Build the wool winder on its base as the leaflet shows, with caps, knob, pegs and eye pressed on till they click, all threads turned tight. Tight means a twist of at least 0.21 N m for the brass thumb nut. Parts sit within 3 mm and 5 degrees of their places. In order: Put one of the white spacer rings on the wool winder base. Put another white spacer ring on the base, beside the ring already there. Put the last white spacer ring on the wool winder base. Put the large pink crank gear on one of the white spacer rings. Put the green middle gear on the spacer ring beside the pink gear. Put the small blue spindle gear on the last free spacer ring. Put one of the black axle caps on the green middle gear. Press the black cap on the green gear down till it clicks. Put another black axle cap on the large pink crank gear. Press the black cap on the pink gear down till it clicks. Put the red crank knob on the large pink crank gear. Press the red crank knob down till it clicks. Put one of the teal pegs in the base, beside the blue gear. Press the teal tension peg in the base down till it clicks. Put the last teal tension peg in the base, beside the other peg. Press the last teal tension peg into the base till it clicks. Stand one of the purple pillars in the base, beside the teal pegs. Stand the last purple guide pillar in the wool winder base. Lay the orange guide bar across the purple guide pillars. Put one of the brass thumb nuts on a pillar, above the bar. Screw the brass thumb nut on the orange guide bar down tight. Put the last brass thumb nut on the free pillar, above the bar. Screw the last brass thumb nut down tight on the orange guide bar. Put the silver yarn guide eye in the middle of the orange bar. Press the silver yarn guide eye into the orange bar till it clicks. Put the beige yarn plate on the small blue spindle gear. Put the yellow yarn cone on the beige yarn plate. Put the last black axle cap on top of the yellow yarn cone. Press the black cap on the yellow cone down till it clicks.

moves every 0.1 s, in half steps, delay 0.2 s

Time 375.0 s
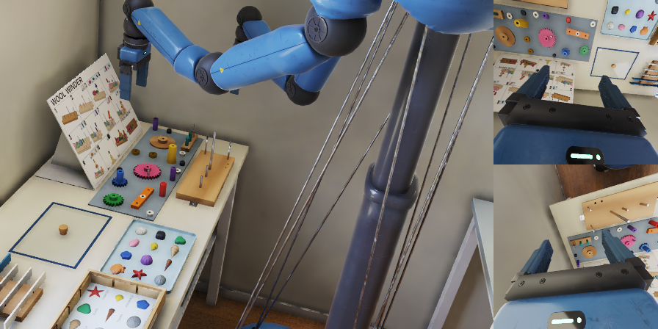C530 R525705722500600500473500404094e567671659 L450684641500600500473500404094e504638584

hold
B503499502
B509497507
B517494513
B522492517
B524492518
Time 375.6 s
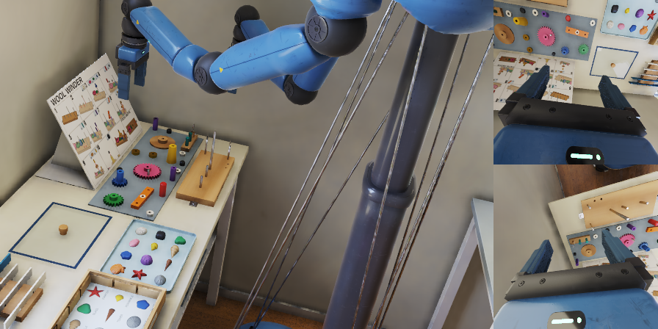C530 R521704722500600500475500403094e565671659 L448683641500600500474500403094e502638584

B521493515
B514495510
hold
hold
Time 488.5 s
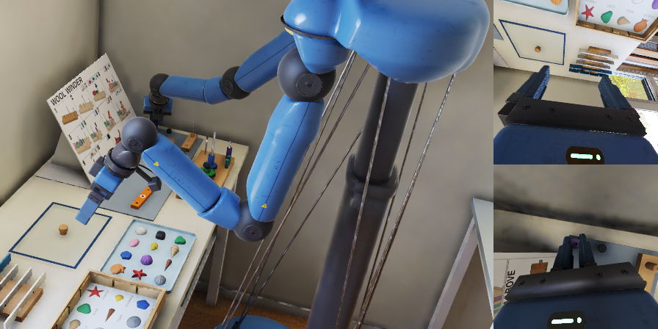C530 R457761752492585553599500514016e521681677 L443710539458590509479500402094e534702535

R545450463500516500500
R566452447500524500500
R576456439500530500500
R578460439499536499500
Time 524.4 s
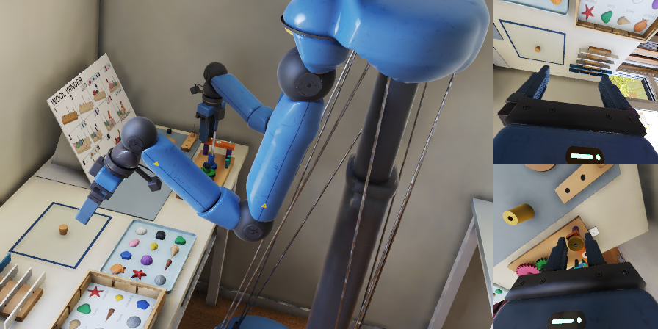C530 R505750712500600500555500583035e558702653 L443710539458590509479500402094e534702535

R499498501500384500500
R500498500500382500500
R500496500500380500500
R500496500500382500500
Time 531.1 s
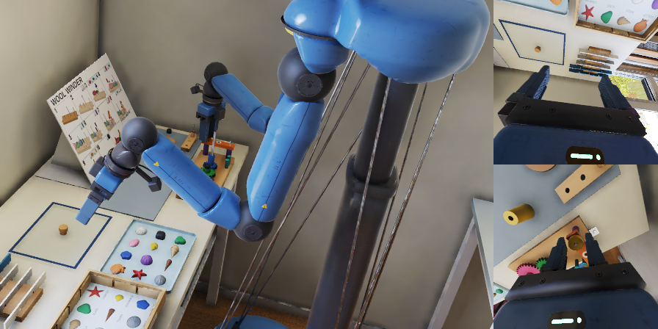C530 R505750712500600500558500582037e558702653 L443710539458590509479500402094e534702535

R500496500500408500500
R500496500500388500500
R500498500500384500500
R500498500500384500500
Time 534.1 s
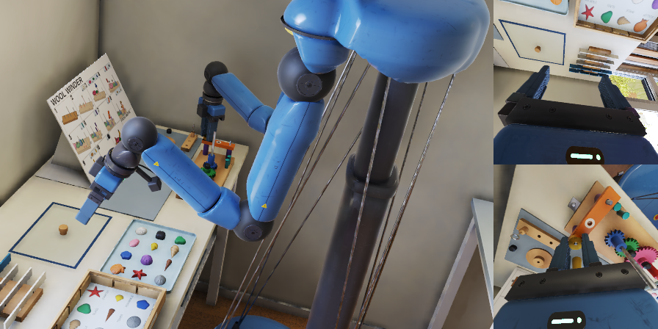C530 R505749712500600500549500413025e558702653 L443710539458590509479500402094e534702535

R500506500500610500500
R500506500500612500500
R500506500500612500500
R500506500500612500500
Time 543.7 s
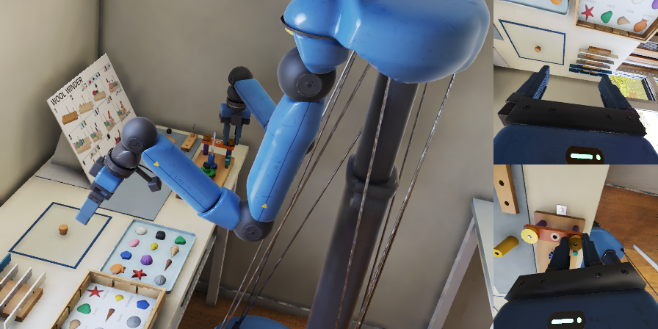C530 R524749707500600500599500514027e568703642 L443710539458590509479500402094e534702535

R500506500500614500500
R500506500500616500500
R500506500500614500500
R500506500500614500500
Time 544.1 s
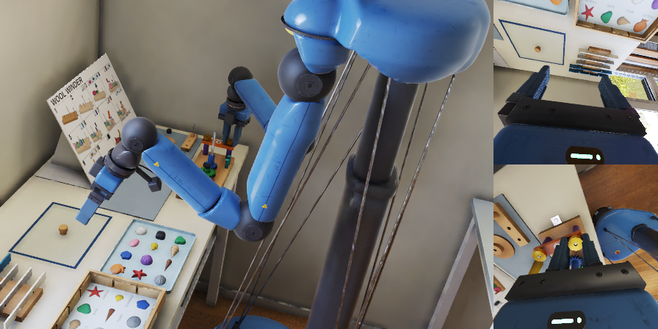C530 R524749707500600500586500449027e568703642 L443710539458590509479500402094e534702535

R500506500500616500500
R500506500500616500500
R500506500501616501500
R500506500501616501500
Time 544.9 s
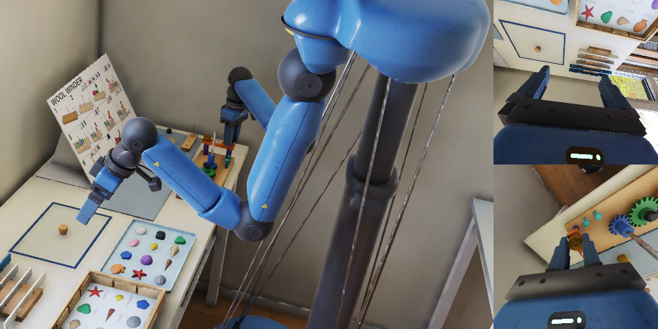C530 R524749707500600501429500430027e568703642 L443710539458590509479500402094e534702535

R500506500500616500500
R500506500499616501500
R500506500499616501500
R500506500499616501500
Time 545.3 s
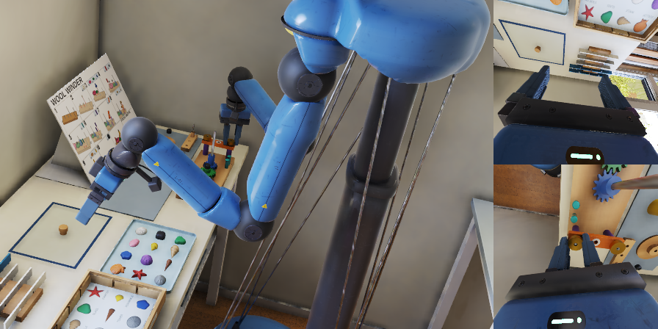C530 R524749707500600501400500498027e568703642 L443710539458590509479500402094e534702535

R500506500500614500500
R500506500500614500500
R500506500501616501500
R500506500501616501500
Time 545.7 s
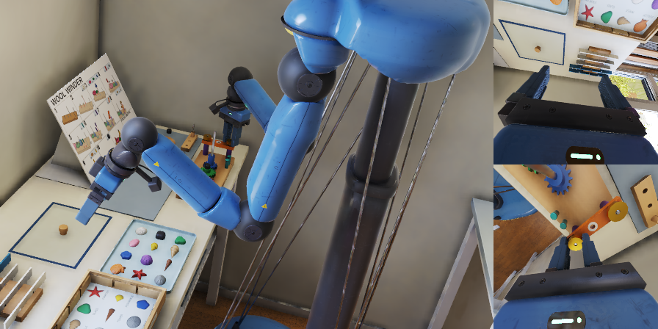C530 R524749707500600500433500575027e568703642 L443710539458590509479500402094e534702535

R500504500499614501500
R500504500499616501500
R500504500500616500500
R500504500500606500500
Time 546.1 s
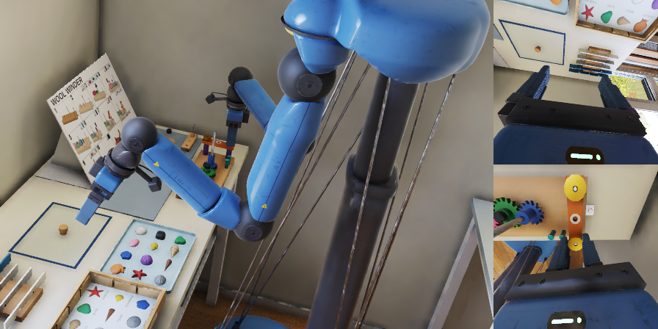C530 R524749707500600500514500599027e568703642 L443710539458590509479500402094e534702535

R500504500500568500500
hold
hold
hold
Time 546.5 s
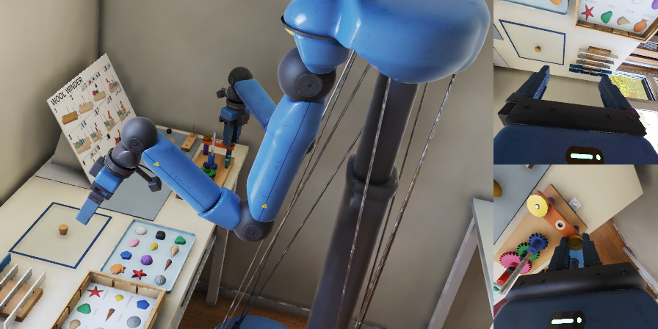C530 R524749707500600500569500573027e568703642 L443710539458590509479500402094e534702535

R500504500500502500510
R500504500500502500508
R500504500500500500500
hold
R500504500
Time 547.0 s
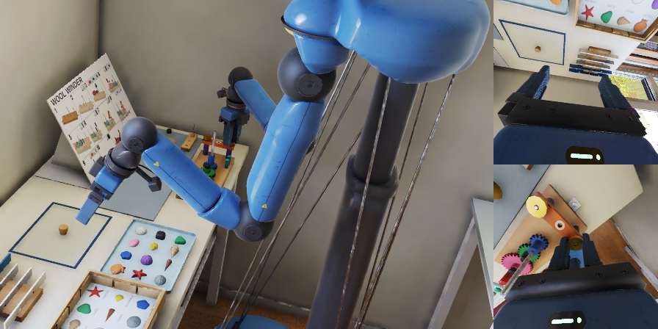C530 R524749707500600500569500572027e568703642 L443710539458590509479500402094e534702535

hold
R500498500500474500500
R500498500500426500500
R500496500500392500500
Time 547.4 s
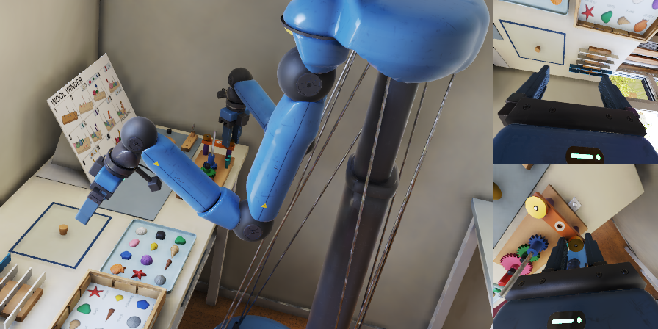C530 R524750707500600500567500574035e568703642 L443710539458590509479500402094e534702535

R500496500500382500500
R500496500500382500500
R500496500500382500500
R500496500500382500500
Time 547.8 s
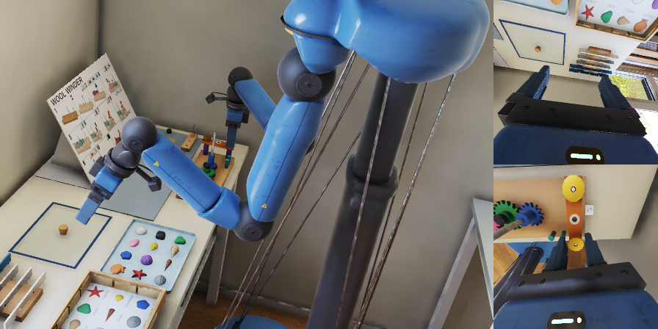C530 R524749707500600500483500599035e568703642 L443710539458590509479500402094e534702535

R500498500500382500500
R500498500500382500500
R501498501500382500500
R501498501500382500500
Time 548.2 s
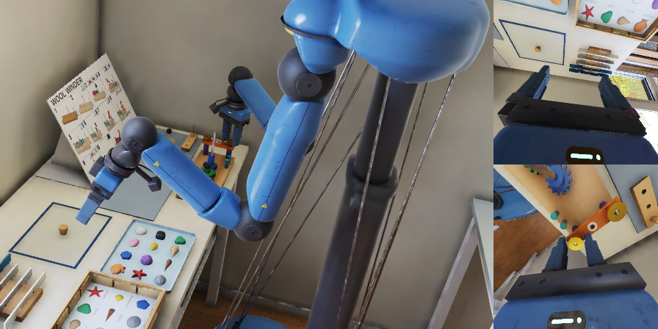C530 R524748707500600500419500558035e568703642 L443710539458590509479500402094e534702535

R500498500500382500500
R500500500501382499500
R500500500501382499500
R501500499500380500500
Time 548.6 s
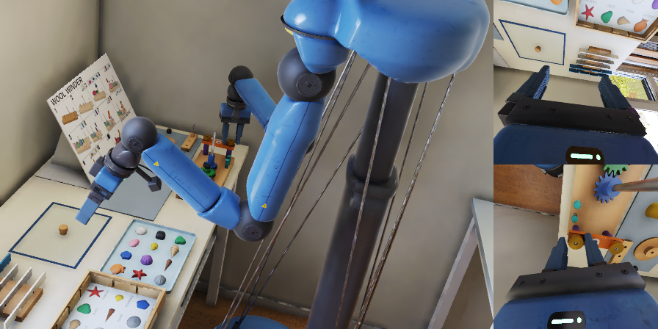C530 R524748708500600500407500462035e568703642 L443710539458590509479500402094e534702535

R500500500500380500500
R500500500500382500500
R500500500500382500500
R500500500500382500500
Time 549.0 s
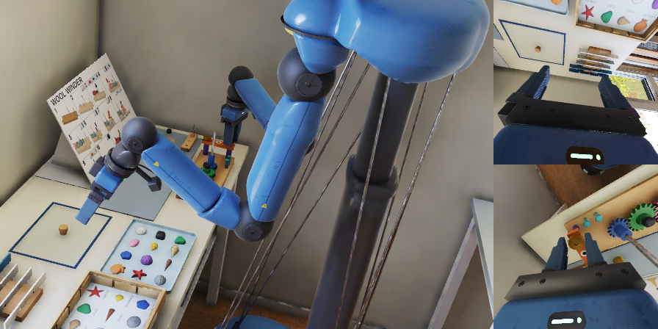C530 R524748708500600500462500408035e568703642 L443710539458590509479500402094e534702535

R500498500501382499500
R500498500501382499500
R500500500500382500500
R500500500500382500500
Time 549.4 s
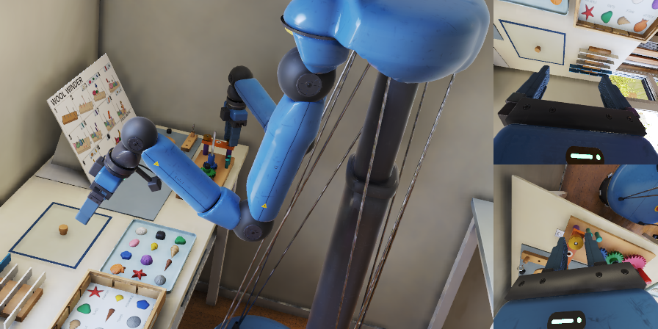C530 R524748708500600500558500419035e568703642 L443710539458590509479500402094e534702535

R500500500500382500500
R501500499500382500500
R500500500500382500500
R500500500500408500465
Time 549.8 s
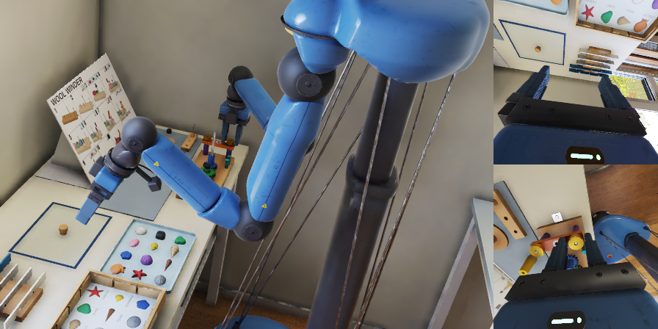C530 R524748707500600500599500483035e568703642 L443710539458590509479500402094e534702535

R500498500500456500500
hold
hold
hold
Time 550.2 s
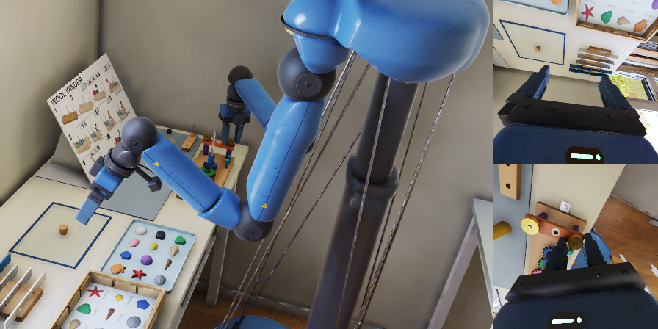C530 R524748707500600500593500535035e568703642 L443710539458590509479500402094e534702535

R500500500
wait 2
R500504500500550500500
R500506500500598500500
R500506500500616500500
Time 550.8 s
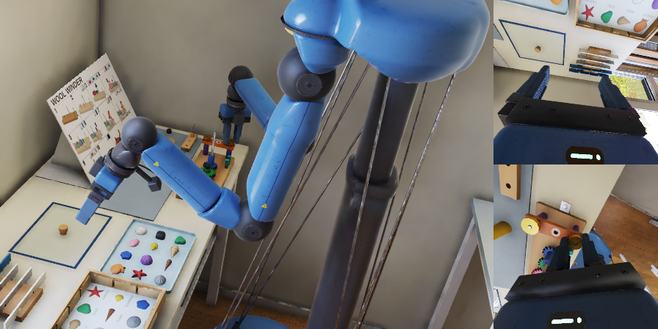C530 R524748707500600500594500535026e568703642 L443710539458590509479500402094e534702535

R500506500500620500500
R500506500500620500500
R500506500500620500500
R500506500500620500500
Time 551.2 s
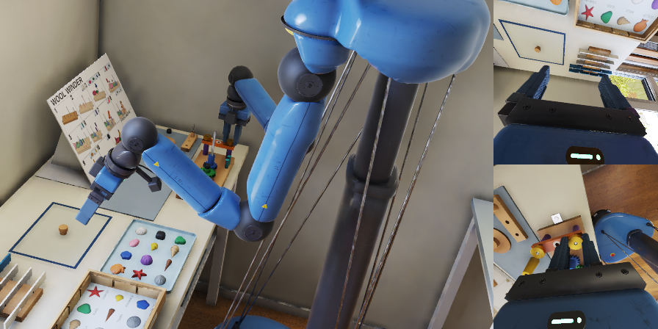C530 R524748707500600500590500457026e568703642 L443710539458590509479500402094e534702535

R500506500500620500500
R500506500500620500500
R500506500500620500500
R500506500500620500500
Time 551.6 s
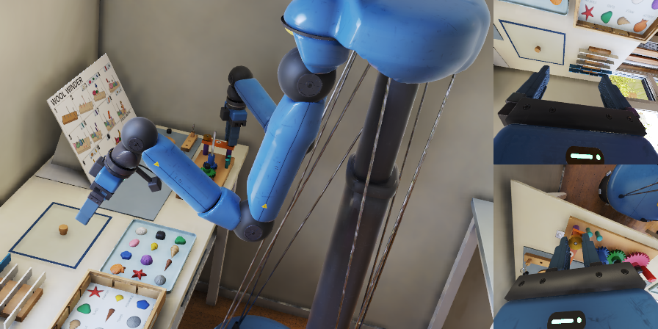C530 R524748707500600500522500403026e568703642 L443710539458590509479500402094e534702535

R500506500500618500500
R500506500500620500500
R500506500500620500500
R500506500500620500500
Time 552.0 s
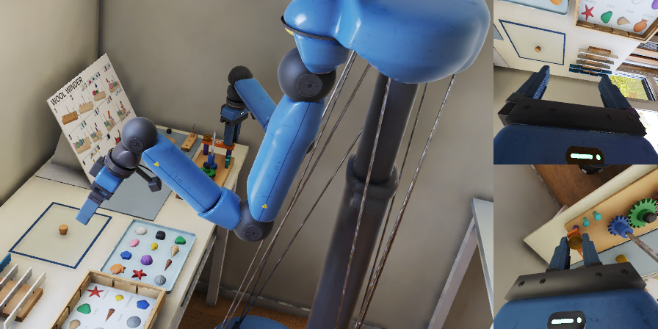C530 R524748707500600500438500422026e568703642 L443710539458590509479500402094e534702535

R500506500501620501500
R500506500501620501500
R500506500499620501500
R500506500499618501500
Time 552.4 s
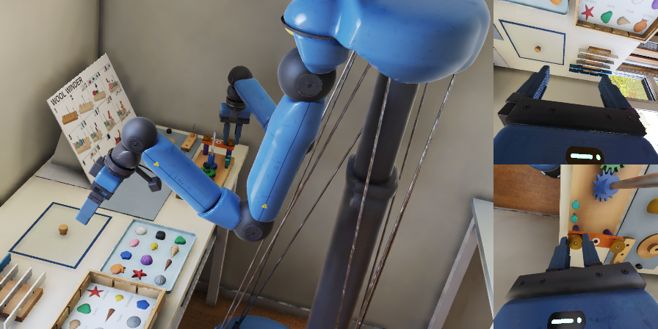C530 R524748707500600501400500500026e568703642 L443710539458590509479500402094e534702535

R500506500500620500500
R500506500500620500500
R500506500500620500500
R500506500500620500500
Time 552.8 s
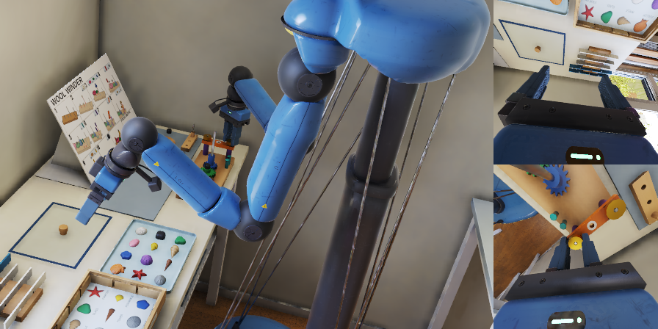C530 R524748707500600500438500578026e568703642 L443710539458590509479500402094e534702535

R500506500500618500500
R500506500501620501500
R500506500501612501500
R500506500500570500500
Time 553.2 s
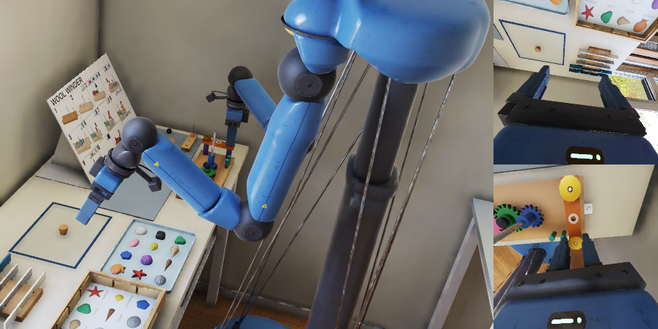C530 R524748707500600500522500598026e568703642 L443710539458590509479500402094e534702535

hold
hold
R500506500500502500500
hold
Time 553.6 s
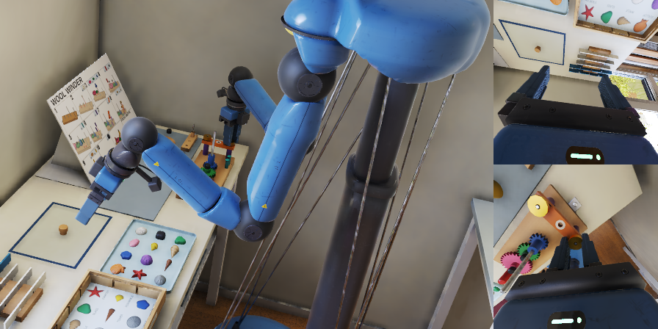C530 R524748707500600501568499573025e568703642 L443710539458590509479500402094e534702535

hold
R500506500500500500510
hold
hold
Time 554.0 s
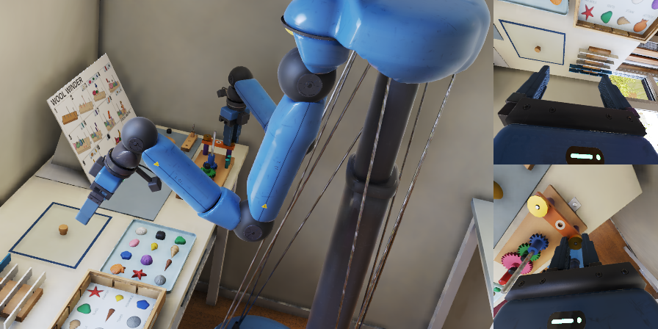C530 R524748707500600501569499572025e568703642 L443710539458590509479500402094e534702535

R500502500
R501498499500492500500
R501498499500450500500
R500498500499406499500
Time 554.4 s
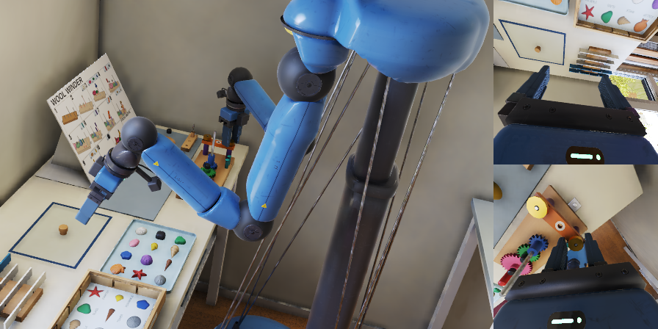C530 R524749708500600501568499573035e568703642 L443710539458591509479500402094e534702535

R500498500499386499500
R500498500500382500500
R500498500500382500500
R500498500500382500500
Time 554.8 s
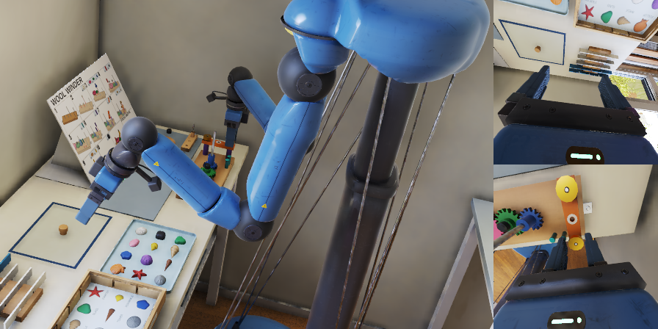C530 R524749707500600500505500600035e568703642 L443710539458590509479500402094e534702535

R500498500500382500500
R500498500500382500500
R500500500500382500500
R501500501500382500500
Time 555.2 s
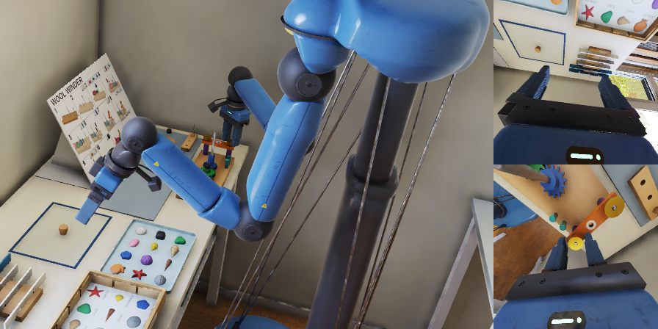C530 R524748707500600500425500567035e568703642 L443710539458590509479500402094e534702535

R501500501500382500500
R500498500500382500500
R500498500501382499500
R500500500501382499500
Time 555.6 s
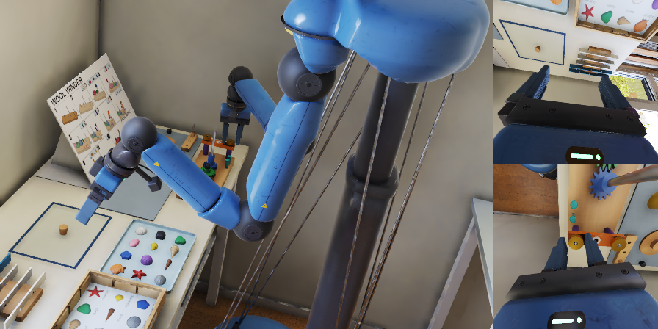C530 R524748708500600500404500472035e568703642 L443710539458590509479500402094e534702535

R500500500500382500500
R500500500500382500500
R500500500500382500500
R501500499501380499500
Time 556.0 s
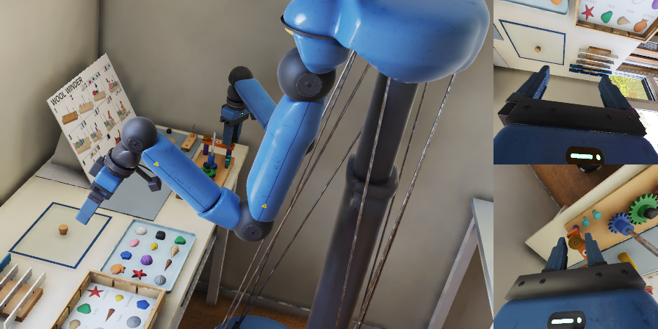C530 R524748708500600500452500413035e568703642 L443710539458590509479500402094e534702535

R500500500501382499500
R500500500500382500500
R500498500500382500500
R500498500501382499500
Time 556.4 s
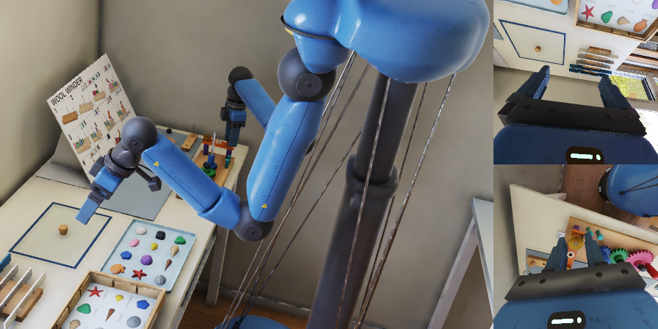C530 R524749708500600500538500408035e568703642 L443710539458590509479500402094e534702535

R500500500501382499500
R500500500500382500500
R500500500500382500500
R500500500500390500465
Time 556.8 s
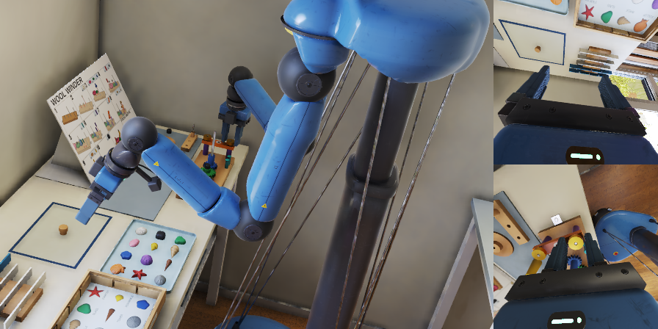C530 R524748707500600500596500472035e568703642 L443710539458590509479500402094e534702535

R500500500500432500500
R500500500500476500500
hold
hold
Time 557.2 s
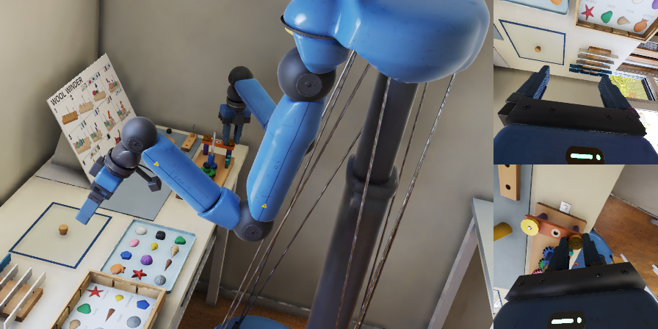C530 R524748708500600500594500535027e568703642 L443710539458590509479500402094e534702535

hold
R500502500500546500500
R500506500500592500500
R500506500500610500500
R500506500500612500500
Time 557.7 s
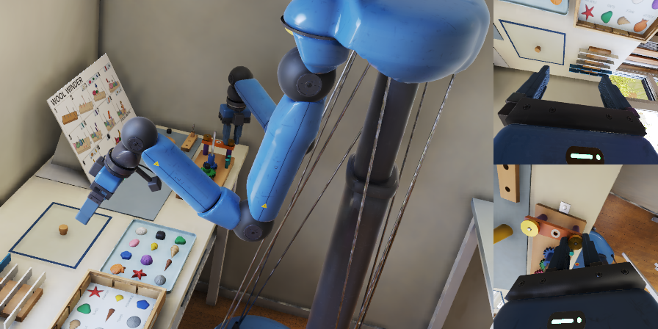C530 R524748708500600500597500523027e568703642 L443710539458590509479500402094e534702535

R500506500500612500500
R500506500500610500500
R500506500499610501500
R500506500499612501500
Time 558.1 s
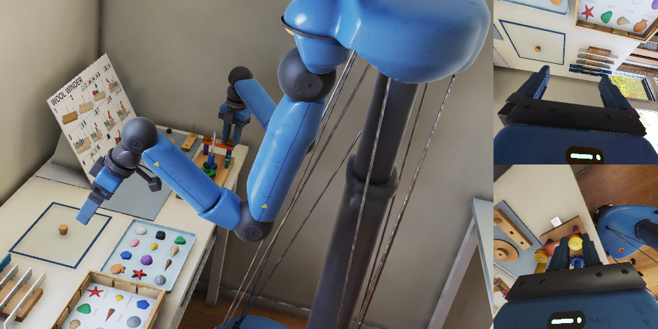C530 R524749707500600500583500444027e568703642 L443710539458590509479500402094e534702535

R500506500500612500500
R500506500500610500500
R500506500500610500500
R500506500500612500500
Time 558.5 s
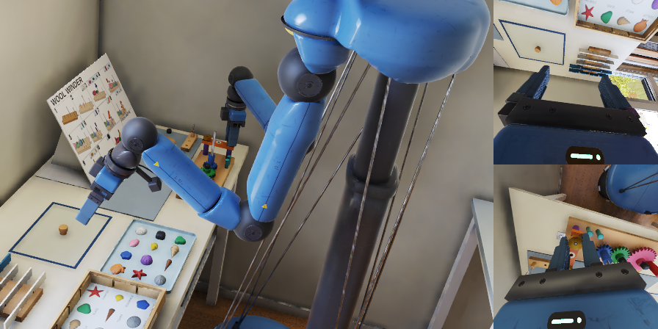C530 R524749707500600500514500401027e568703642 L443710539458590509479500402094e534702535

R500506500500612500500
R500506500500610500500
R500506500500610500500
R500506500500612500500
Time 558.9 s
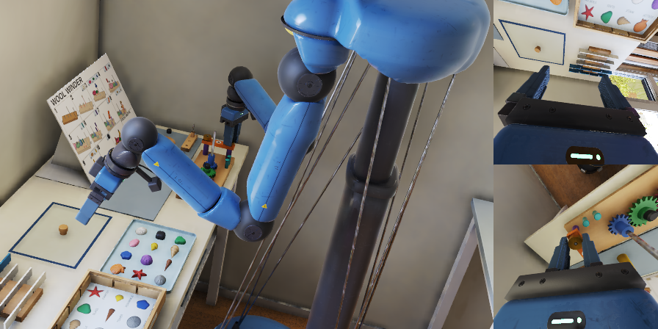C530 R524749707500600500436500423027e568703642 L443710539458590509479500402094e534702535

R500506500500612500500
R500506500500612500500
R500506500501612501500
R500506500501610501500
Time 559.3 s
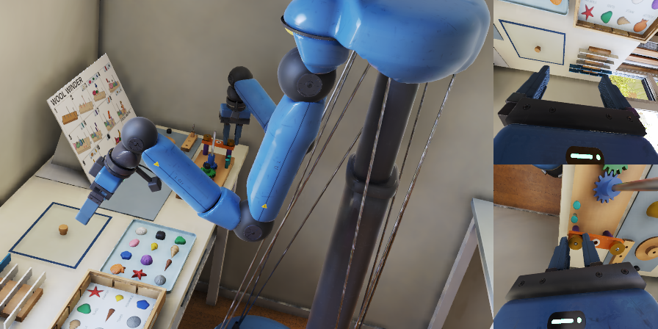C530 R524749707500600500400500496027e568703642 L443710539458590509479500402094e534702535

R500506500499610501500
R500506500499612501500
R500506500500612500500
R500506500500612500500
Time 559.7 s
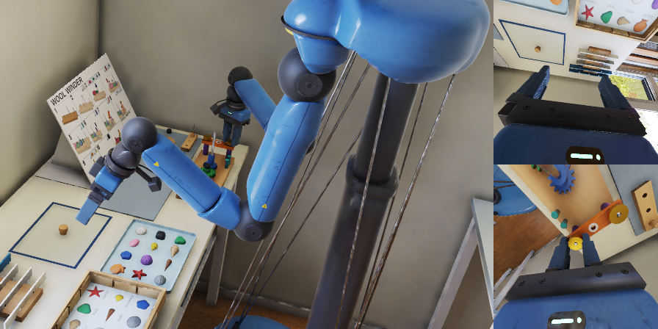C530 R524749707500600500429500571027e568703642 L443710539458590509479500402094e534702535

R500506500500612500500
R500506500500612500500
R500506500500610500500
R500506500500602500500
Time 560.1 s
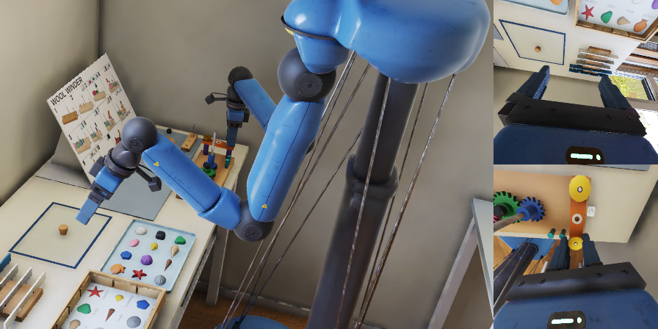C530 R524749707500600500506500600027e568703642 L443710539458590509479500402094e534702535

R500506500500566500500
hold
hold
hold
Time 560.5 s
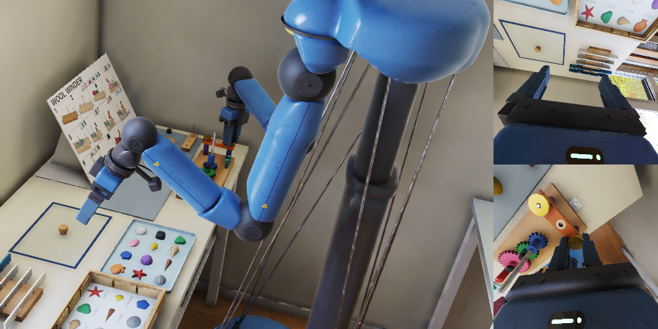C530 R524749707500600500569500573027e568703642 L443710539458590509479500402094e534702535

R500506500500500500510
R500506500500500500508
hold
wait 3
R501500499500474500500
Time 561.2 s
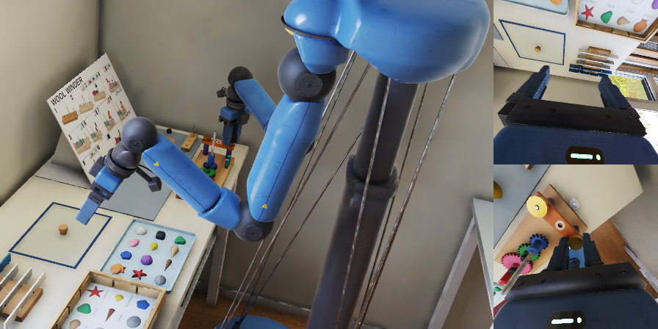C530 R524749707500600500569500572035e568703642 L443710539458590509479500402094e534702535

R501498499500426500500
R500496500500394500500
R500496500500384500500
R500498500500382500500
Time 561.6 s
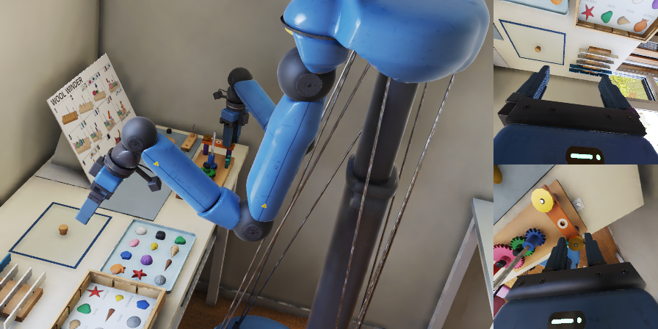C530 R524750707500600500548500588035e568703642 L443710539458590509479500402094e534702535

R500500500500382500500
R500498500500382500500
R500498500500382500500
R500498500500382500500
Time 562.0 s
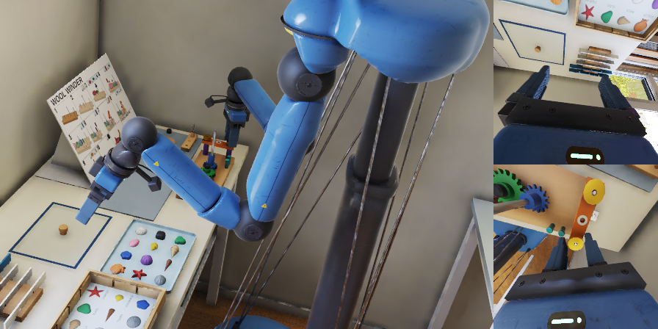C530 R524749707500600500462500593035e568703642 L443710539458590509479500402094e534702535

R501498501500382500500
R501498501500382500500
R500500500500382500500
R500500500500382500500
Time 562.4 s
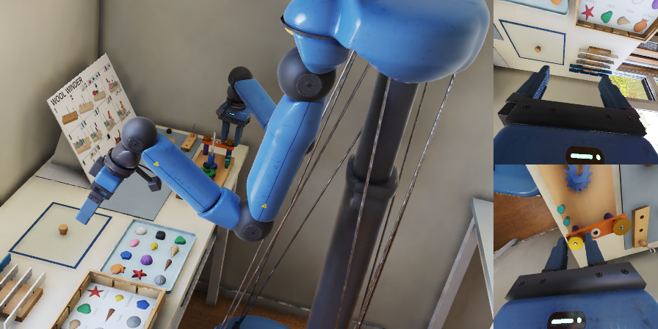C530 R524749707500600500404500528035e568703642 L443710539458590509479500402094e534702535

R500500500501380499500
R500500500501382499500
R501500499500382500500
R501500499500382500500
